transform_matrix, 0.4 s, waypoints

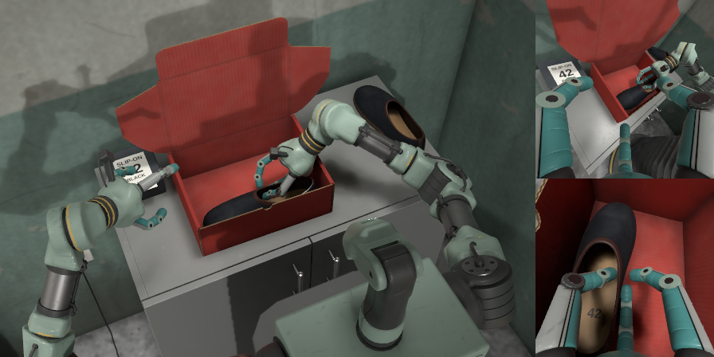R 562 -39 49, 5 67 -74, 94 -28 -19, 21, tips 0 -22 146, 14 8 145, -13 11 144. L 510 216 262, 53 -68 -50, -20 -68 71, 100, tips 0 58 147, 50 -29 147, -50 -29 147. Base. Camera -324 308 1302, 57 -23 -79, -40 -92 -2
right matrix: 0.334 0.941 0.047 0.562 0.686 -0.277 0.673 -0.039 0.647 -0.193 -0.738 0.049; gripper: 0.021; thumb: 0.000 -0.022 0.146; index: 0.014 0.008 0.145; middle: -0.013 0.011 0.144
left matrix: 0.822 -0.202 0.533 0.510 0.277 -0.676 -0.683 0.216 0.498 0.709 -0.499 0.262; gripper: 0.100; thumb: 0.000 0.058 0.147; index: 0.050 -0.029 0.147; middle: -0.050 -0.029 0.147
base: 0.000 0.000 0.000

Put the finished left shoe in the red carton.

right matrix: 0.335 0.941 0.047 0.561 0.686 -0.277 0.673 -0.042 0.646 -0.193 -0.738 0.058; gripper: 0.039; thumb: 0.000 -0.025 0.147; index: 0.021 0.012 0.147; middle: -0.031 0.014 0.148
left matrix: 0.822 -0.201 0.532 0.510 0.276 -0.676 -0.683 0.216 0.497 0.709 -0.501 0.262; thumb: 0.000 0.057 0.147; index: 0.051 -0.029 0.147; middle: -0.051 -0.029 0.147
base: 0.000 0.000 -0.001
